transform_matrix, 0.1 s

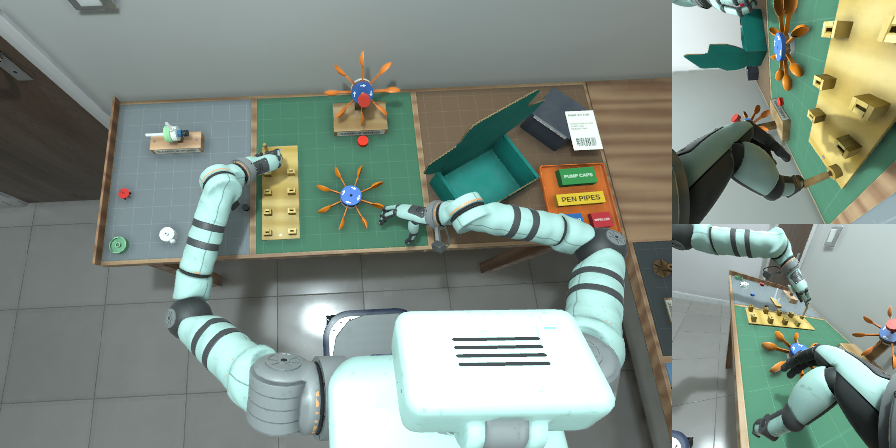R 386 -10 69, -28 27 -92, 69 72 0, 66, tips 12 0 104, 18 79 106, 4 79 106. L 601 302 85, 73 11 -68, -15 99 0, 12, tips 13 -21 104, 13 -56 105, 5 -36 62. Base. Camera 161 147 967, 27 -1 -96, -5 -100 0
right matrix: -0.666 0.690 -0.281 0.386 0.637 0.723 0.267 -0.010 0.388 -0.001 -0.922 0.069; gripper: 0.066; thumb: 0.012 0.000 0.104; index: 0.018 0.079 0.106; middle: 0.004 0.079 0.106
left matrix: -0.670 -0.145 0.728 0.601 -0.098 0.989 0.107 0.302 -0.736 0.000 -0.677 0.085; gripper: 0.012; thumb: 0.013 -0.021 0.104; index: 0.013 -0.056 0.105; middle: 0.005 -0.036 0.062
base: 0.000 0.000 0.000

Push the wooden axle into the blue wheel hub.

right matrix: -0.666 0.690 -0.283 0.386 0.637 0.724 0.267 -0.010 0.389 -0.002 -0.921 0.069; gripper: 0.067; index: 0.018 0.079 0.105; middle: 0.004 0.078 0.106
left matrix: -0.659 -0.172 0.732 0.615 -0.115 0.985 0.128 0.309 -0.743 0.000 -0.669 0.078; gripper: 0.009; thumb: 0.013 -0.025 0.103; index: 0.013 -0.052 0.104; middle: 0.005 -0.036 0.061
